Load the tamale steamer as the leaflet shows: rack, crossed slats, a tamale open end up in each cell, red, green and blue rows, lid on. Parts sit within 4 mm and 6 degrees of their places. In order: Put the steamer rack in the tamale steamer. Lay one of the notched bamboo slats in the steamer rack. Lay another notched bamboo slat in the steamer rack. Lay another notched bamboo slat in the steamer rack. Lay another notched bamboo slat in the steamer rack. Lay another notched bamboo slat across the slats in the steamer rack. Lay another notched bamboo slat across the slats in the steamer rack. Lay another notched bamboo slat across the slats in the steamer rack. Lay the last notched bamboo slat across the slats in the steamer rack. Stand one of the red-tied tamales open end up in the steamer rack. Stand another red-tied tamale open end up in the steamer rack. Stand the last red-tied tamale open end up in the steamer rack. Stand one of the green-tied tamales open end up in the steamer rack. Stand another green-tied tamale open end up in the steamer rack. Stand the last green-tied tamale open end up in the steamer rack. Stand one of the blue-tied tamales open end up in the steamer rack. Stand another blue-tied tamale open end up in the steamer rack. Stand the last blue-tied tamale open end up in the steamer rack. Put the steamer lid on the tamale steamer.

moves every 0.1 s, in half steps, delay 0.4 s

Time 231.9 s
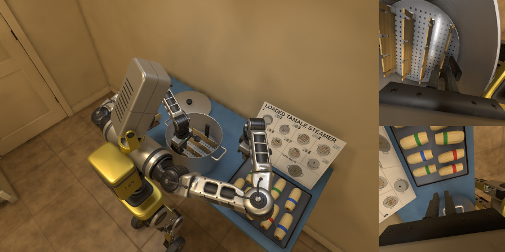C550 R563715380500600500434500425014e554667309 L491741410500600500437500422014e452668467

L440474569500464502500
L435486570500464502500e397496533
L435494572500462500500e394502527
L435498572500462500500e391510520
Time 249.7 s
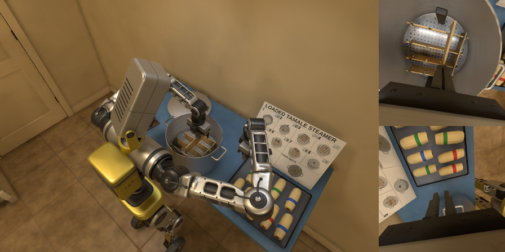C550 R563715380500600500434500425014e554667309 L510731420500600500575500434003e454658461

L500540500
L498542498
L498534500
L500526500
L500524500
L500524500
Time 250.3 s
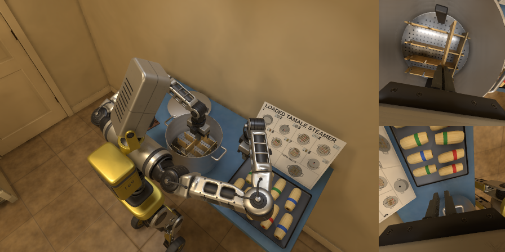C550 R563715380500600500434500425014e554667309 L510735420500600500575500434003e455660461

L500528500
L500532500e507512497
L500536500e509514495
L500536500e509518497
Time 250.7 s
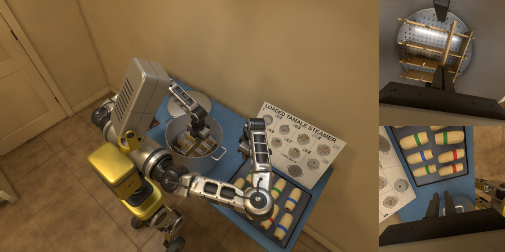C550 R563715380500600500434500425014e554667309 L510742420500600500575500434003e456664461

L500536500e506518499
L500528500
L500520500
L500510500
